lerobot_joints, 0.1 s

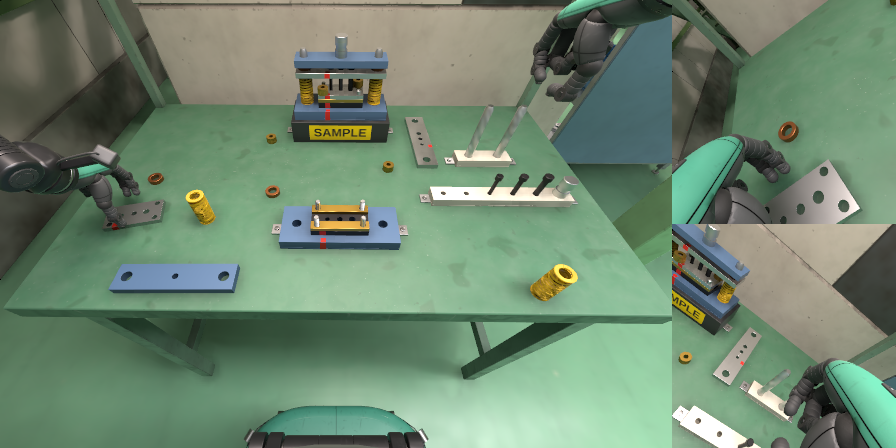R joints 119 72 -93 112 78 -76 43, 523 -287 266, 1 0 -100, 100 -2 1, 11, tips 17 28 106, 18 65 108, 7 44 74, -10 40 66, -22 39 59. L joints 76 84 -83 106 -123 49 -132, 515 423 40, -1 0 -100, -98 -22 1, 70, tips 15 -4 125, 24 -89 126, 6 -89 125, -10 -40 66, -22 -39 60. Torso joints 235. Base. Head 0 44. Camera 139 0 460, 62 0 -79, 0 -100 0
{"right_j1.pos": 119.3, "right_j2.pos": 71.7, "right_j3.pos": -92.7, "right_j4.pos": 111.8, "right_j5.pos": 78.2, "right_j6.pos": -75.9, "right_j7.pos": 42.5, "right_grip.pos": 12, "right_thumb_x.pos": 17.2, "right_thumb_y.pos": 28.3, "right_thumb_z.pos": 106.3, "right_index_x.pos": 17.6, "right_index_y.pos": 65.5, "right_index_z.pos": 107.9, "right_middle_x.pos": 6.5, "right_middle_y.pos": 44.0, "right_middle_z.pos": 73.9, "right_ring_x.pos": -9.7, "right_ring_y.pos": 40.3, "right_ring_z.pos": 65.7, "right_little_x.pos": -21.7, "right_little_y.pos": 38.8, "right_little_z.pos": 59.4, "left_j1.pos": 76.0, "left_j2.pos": 83.8, "left_j3.pos": -82.7, "left_j4.pos": 105.6, "left_j5.pos": -123.0, "left_j6.pos": 49.1, "left_j7.pos": -132.2, "left_grip.pos": 73, "left_thumb_x.pos": 15.1, "left_thumb_y.pos": -4.4, "left_thumb_z.pos": 124.6, "left_index_x.pos": 23.7, "left_index_y.pos": -89.3, "left_index_z.pos": 125.6, "left_middle_x.pos": 5.8, "left_middle_y.pos": -89.1, "left_middle_z.pos": 125.3, "left_ring_x.pos": -10.0, "left_ring_y.pos": -40.3, "left_ring_z.pos": 66.3, "left_little_x.pos": -21.7, "left_little_y.pos": -39.3, "left_little_z.pos": 59.6, "t1.pos": 235.4, "forward.pos": 0.0, "left.pos": 0.0, "turn_left.pos": 0.0, "pan.pos": 0.1, "tilt.pos": 44.2}

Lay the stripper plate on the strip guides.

{"right_j1.pos": 119.3, "right_j2.pos": 71.6, "right_j3.pos": -92.7, "right_j4.pos": 111.8, "right_j5.pos": 78.2, "right_j6.pos": -75.9, "right_j7.pos": 42.6, "right_grip.pos": 12, "right_thumb_x.pos": 17.1, "right_thumb_y.pos": 27.7, "right_thumb_z.pos": 106.3, "right_index_x.pos": 17.4, "right_index_y.pos": 66.0, "right_index_z.pos": 107.8, "right_middle_x.pos": 6.5, "right_middle_y.pos": 43.6, "right_middle_z.pos": 73.4, "right_ring_x.pos": -9.7, "right_ring_y.pos": 40.3, "right_ring_z.pos": 65.9, "right_little_x.pos": -21.4, "right_little_y.pos": 38.8, "right_little_z.pos": 58.6, "left_j1.pos": 75.6, "left_j2.pos": 83.0, "left_j3.pos": -82.8, "left_j4.pos": 104.5, "left_j5.pos": -123.2, "left_j6.pos": 48.6, "left_j7.pos": -132.3, "left_grip.pos": 73, "left_thumb_x.pos": 15.2, "left_thumb_y.pos": -4.1, "left_thumb_z.pos": 124.6, "left_index_x.pos": 23.8, "left_index_y.pos": -89.3, "left_index_z.pos": 125.5, "left_middle_x.pos": 5.8, "left_middle_y.pos": -89.3, "left_middle_z.pos": 125.3, "left_ring_x.pos": -10.0, "left_ring_y.pos": -40.4, "left_ring_z.pos": 66.4, "left_little_x.pos": -21.2, "left_little_y.pos": -39.2, "left_little_z.pos": 58.9, "t1.pos": 235.4, "forward.pos": 0.0, "left.pos": 0.1, "turn_left.pos": 0.0, "pan.pos": 0.1, "tilt.pos": 44.2}
